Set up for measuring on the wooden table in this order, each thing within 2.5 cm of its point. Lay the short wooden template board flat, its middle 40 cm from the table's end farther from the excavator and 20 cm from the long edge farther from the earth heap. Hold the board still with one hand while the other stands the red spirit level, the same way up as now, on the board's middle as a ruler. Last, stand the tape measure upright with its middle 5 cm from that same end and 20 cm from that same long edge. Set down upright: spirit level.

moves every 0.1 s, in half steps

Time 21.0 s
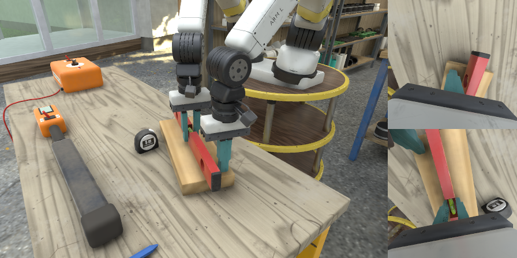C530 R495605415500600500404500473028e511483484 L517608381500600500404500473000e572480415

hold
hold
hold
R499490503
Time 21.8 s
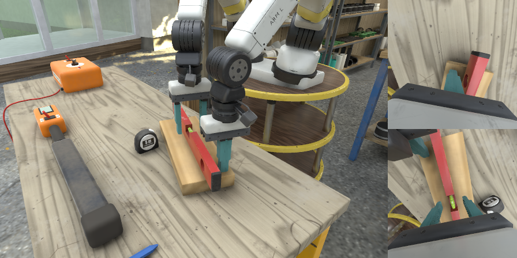C530 R496595415500600500404500473060e512478487 L517608381500600500404500473000e572480415

R497402512
R492410530
R486430560
R481454582
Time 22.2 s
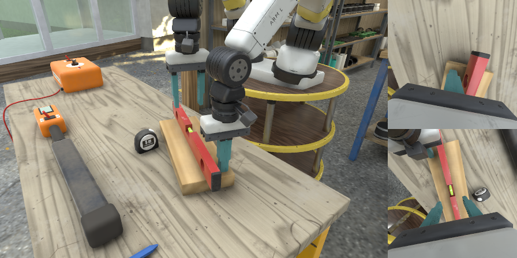C530 R494577421500600500404500473060e514468498 L517608381500600500404500473000e572480415

R476474595
R476488600
R475492602
R475492602
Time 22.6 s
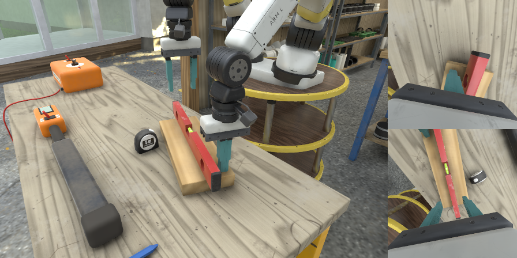C530 R488573442500600499404499473060e513458514 L517608381500600500404500473000e572480415

R474490600
R476490600
R477492601
R474492600
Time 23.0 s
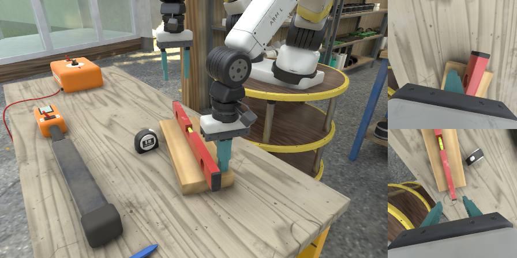C530 R482571464500600499404499473060e515452529 L517608381500600500404500473000e572480415

R474492600
R476492600
R477492601
R476490600
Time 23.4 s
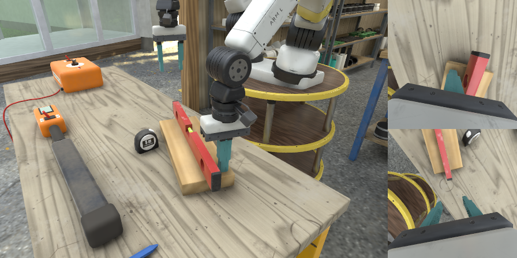C530 R477570485500600499404500473060e519447542 L517608381500600500404500473000e572480415

R474490600
R475492598
R479492592
R483494577
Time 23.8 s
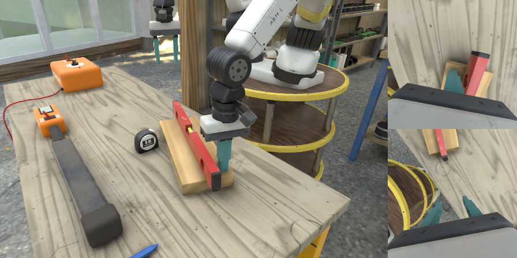C530 R471568506500600499404500473060e524445552 L517608381500600500404500473000e572480415

R486496555
R493496532
hold
hold
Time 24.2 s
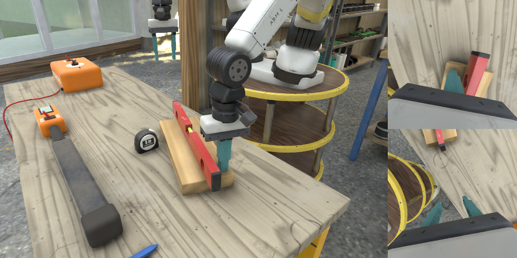C530 R469567514500600500404500473060e526444555 L517608381500600500404500473000e572480415

hold
R501500502
L502506504
L504492503
L504474505500498500500
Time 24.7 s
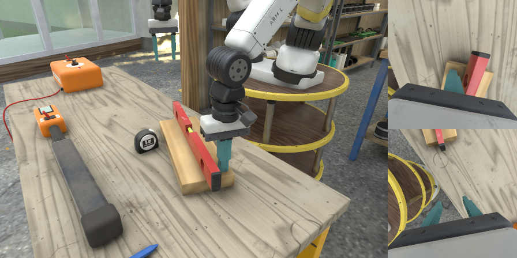C530 R469567514500600500404500473060e526444554 L517607381501600500404501473000e572480415

L505450502500492500500
L506436504500484500500
L505432502498474501500
L506434504500466500500
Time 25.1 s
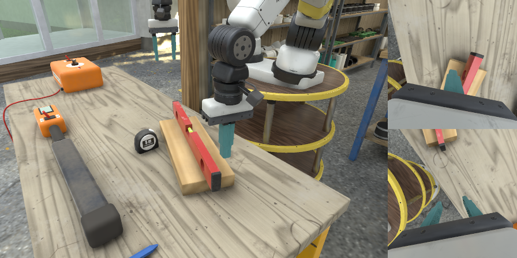C530 R469567514500600500404500473060e526444555 L518595381500600500408500462000e576473421

L504436505500464500500
L499438507500464500500
L487444515500462500500
L475452523500462500510
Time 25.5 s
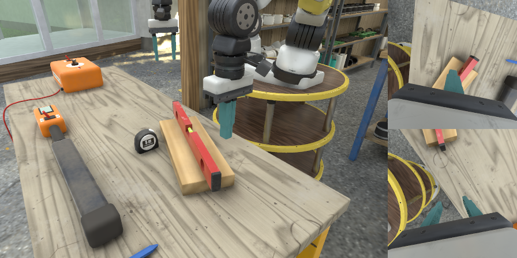C530 R469567514500600500404500473060e526444554 L517582383500600500422500438000e577466427

L462468531502464499508
L453484536500464500517
L451498536500462500500
L449504537500462500521
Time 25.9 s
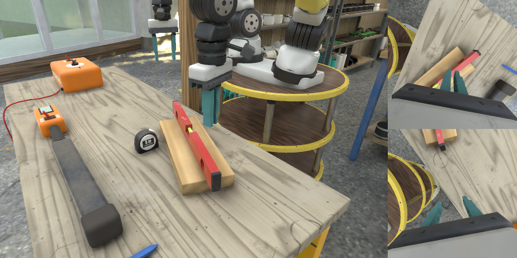C530 R469567514500600500404500473060e526444554 L507578390500600500442500418006e571464431

L451506536500464500500
L449506537500464500530
L451506536500462500500
L449506537500462500513
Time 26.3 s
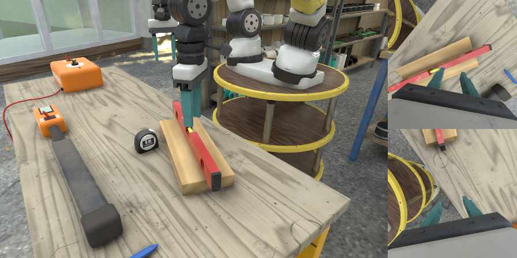C530 R469567514500600500404500473060e526444555 L496580398501600500468500405046e562466435

L449504537500464500500
L449504537501464502511
L451504536499464503500
L451506536498464501505
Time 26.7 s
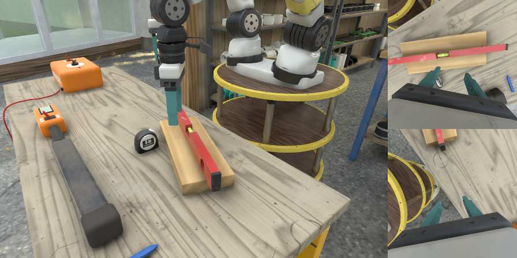C530 R469567514500600500404500473060e526444555 L486581404500600500492500400070e553469439

L451506536500462500500
L451506536500462500500
L450506535500464500500
L449508537501464502500
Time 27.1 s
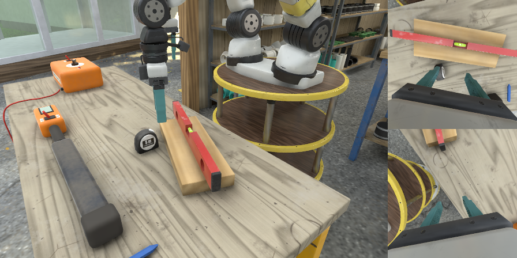C530 R469567514500600500404500473060e526444555 L474582412501600500520500402075e544472443

L453512536501462502500
L454516535500464500500
L463524529498468501500
L470528521498472501500
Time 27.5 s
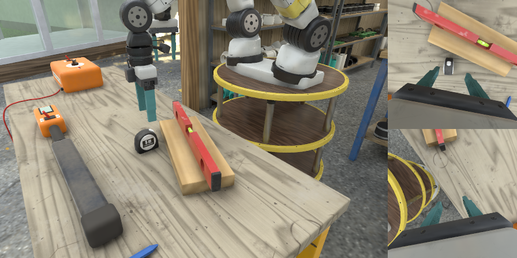C530 R469567514500600500404500473060e526444555 L463586419501600500546500411075e535477448

L484526512500478500500
L495520504501484502500
hold
L503502501
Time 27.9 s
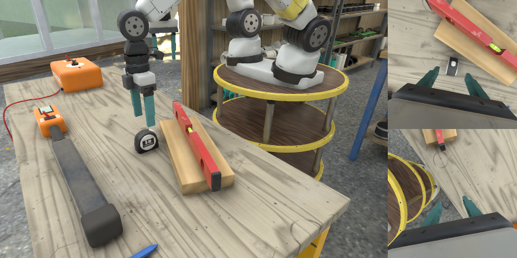C530 R469567514500600500404500473060e526444555 L460591421500600500559500419075e532480449

hold
hold
L503514501
L503532501500500500497
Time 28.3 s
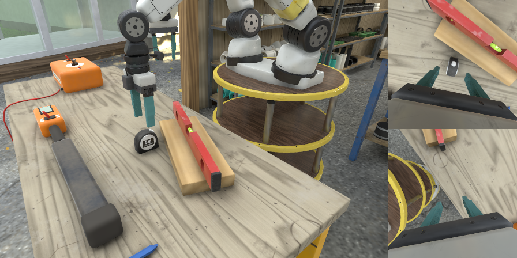C530 R469567514500600500404500473060e526444555 L460592421500600500558500419075e532480449

L502554499
L500568500
L501568502
L501558502
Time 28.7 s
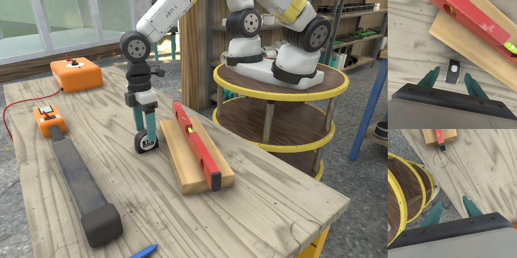C530 R469567514500600500404500473060e526444555 L460606422501600500559500419072e528487448

L502542499500500500492
L502530499
L502514499
hold
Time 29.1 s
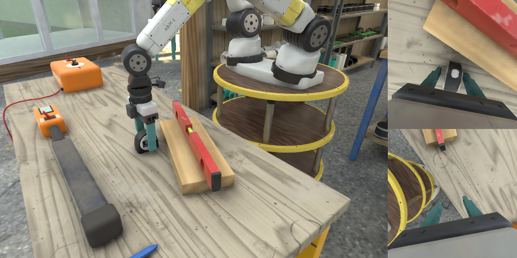C530 R469567514500600500404500473060e526444555 L460613421501600500559500419064e525491447

L503498501
hold
L503498501498500501460
L503498501498500501460
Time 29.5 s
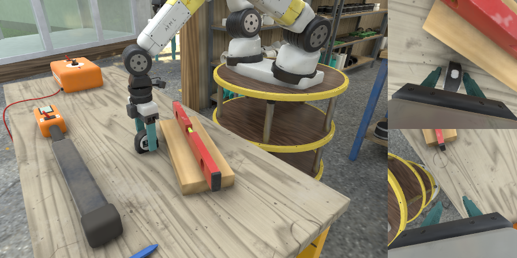C530 R469567514500600500404500473060e526444555 L460613422500600500559499419064e525491447

L501498502500500500460
hold
hold
L502498499501500502460
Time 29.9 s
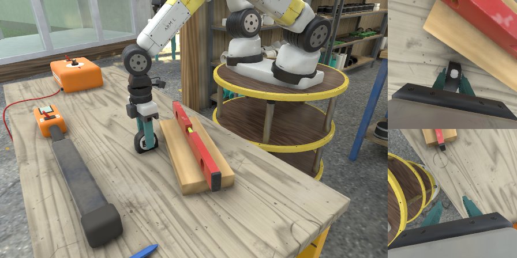C530 R469567514500600500404500473060e526444555 L460613422501600500559500419031e525491447

L502498499500500500490
L502498499500500500490
L503496501500500500490
L503482501
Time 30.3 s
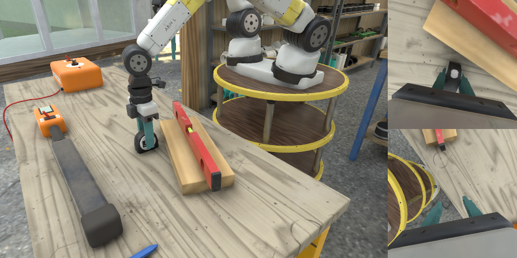C530 R469567514500600500404500473060e526444555 L460613422501600500559500419032e525491447

L503462501
L503438501
L500420500
L500412500
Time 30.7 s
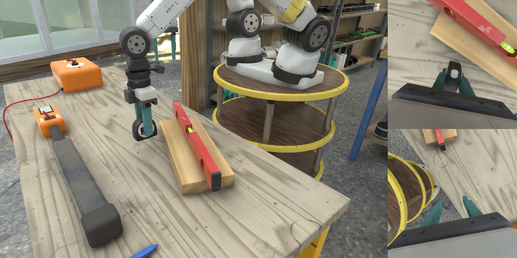C530 R469567514500600500404500473060e526444555 L460602422500600500559500419032e529485448

L503414501
L503432501
L503452501
L503476501
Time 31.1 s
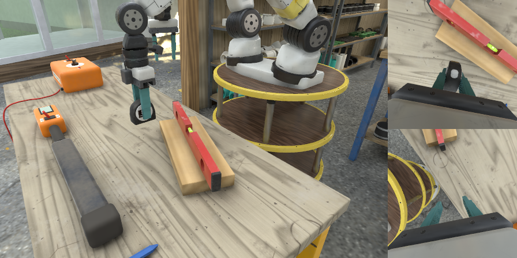C530 R469567514500600500404500473060e526444555 L460587422501600500559500419032e533478450

L500490500
hold
hold
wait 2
L515496489
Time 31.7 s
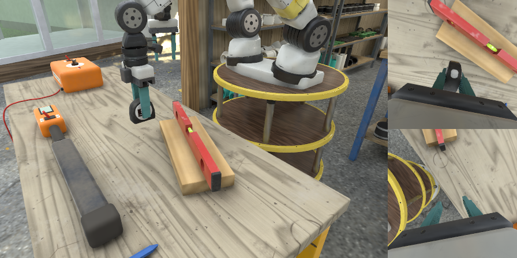C530 R469567514500600500404500473060e526444555 L460586422501600500559500419032e533478450

L530498475
L548498457
L561496447
L574496436
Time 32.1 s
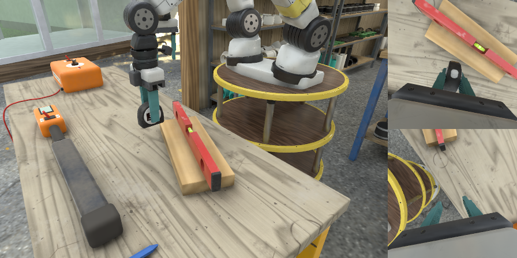C530 R469567514500600500404500473060e526444555 L469586413500600500559500419032e539475446

L578496430
L580498429
L580496429
L581496429
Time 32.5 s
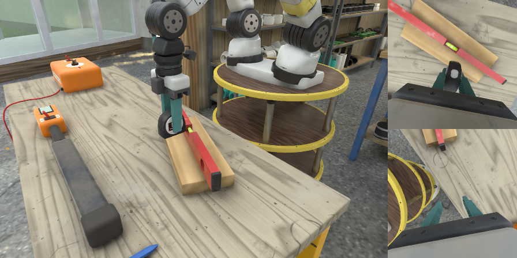C530 R469567514500600500404500473060e526444555 L484587400500600500559500419032e549471439

L581496429
L579498428
L579498428
L580498429
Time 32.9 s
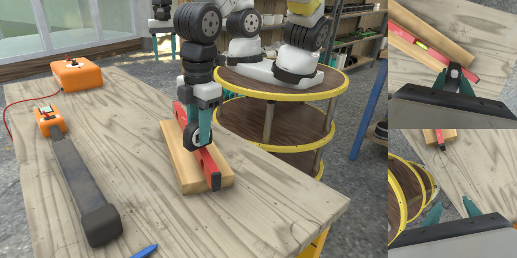C530 R469567514500600500404500473060e526444555 L503587382500600501559500419032e558470432

L580496429
L578496430
L578498430
L580500429
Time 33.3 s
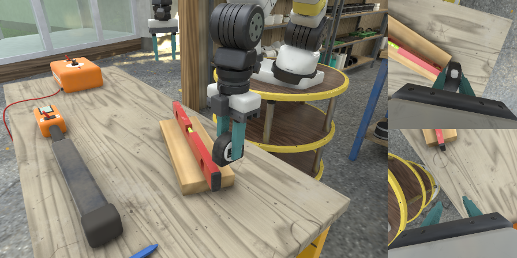C530 R469567514500600500404500473060e526444555 L518587369500600501559500419032e566472426

L578506430
L573526435497500499500
L568548442
L561562447
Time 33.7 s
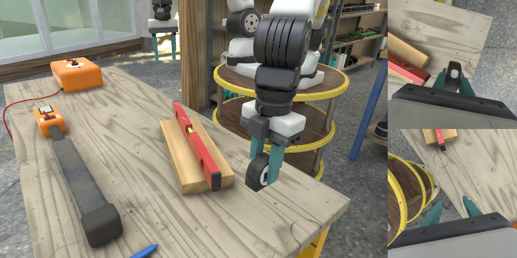C530 R469567514500600500404500473060e526444555 L536593352501600500559500419032e572477417

L555568452
L541566465
L527560478
L513542490
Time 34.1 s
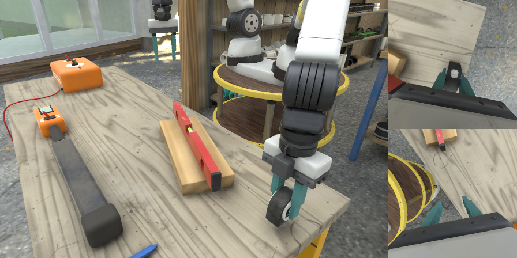C530 R469567514500600500404500473060e526444555 L545606344501600500559500419032e575487409

L505528497
L501516502
L503512501
L501506502
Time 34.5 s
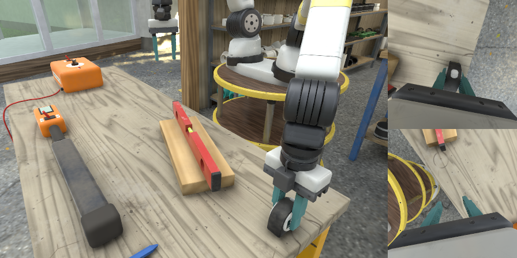C530 R469567514500600500404500473060e526444555 L546613343501600500559499419032e574491407

hold
hold
L501500502501500502538
hold
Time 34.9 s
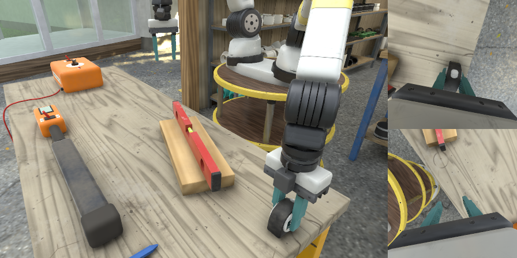C530 R469567514500600500404500473060e526444554 L546613343500600500558500419032e575491407

hold
hold
hold
hold
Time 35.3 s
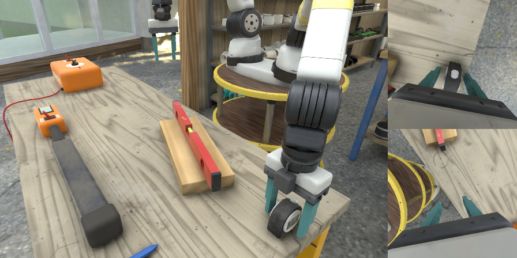C530 R469567514500600500404500473060e526444555 L546614343500600500559500419070e575491407

L501498502
hold
L501488502
L501472502
L501450502
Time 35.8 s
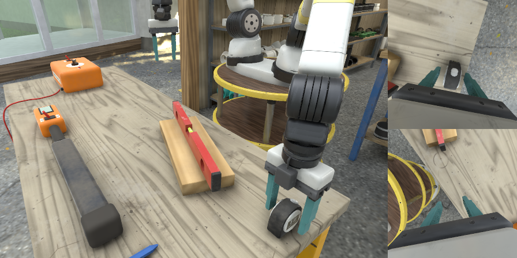C530 R469567514500600500404500473060e526444555 L546610343500600500559500419070e575490408

L499428503
L501408502
L504398498
L509400491
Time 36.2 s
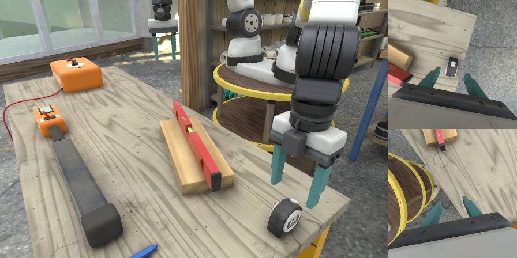C530 R469567514500600500404500473060e526444555 L547590342500600500559500419070e578480413

L516410482
L520428477
L518452478
L513474485
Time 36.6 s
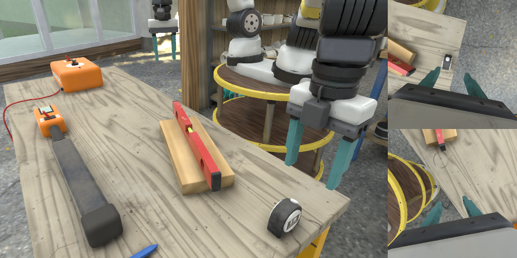C530 R469567514500600500404500473060e526444554 L550577338500600500559500419070e581477415

hold
hold
L501498502
hold
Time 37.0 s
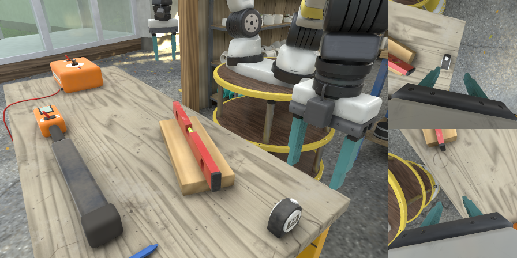C530 R469567514500600500404500473060e526444554 L550576337500600500559500419070e581478414

hold
hold
hold
hold
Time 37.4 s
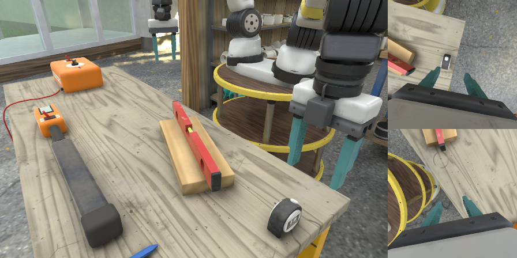C530 R469567514500600500404500473060e526444554 L550576337500600500559500419070e581478414

done
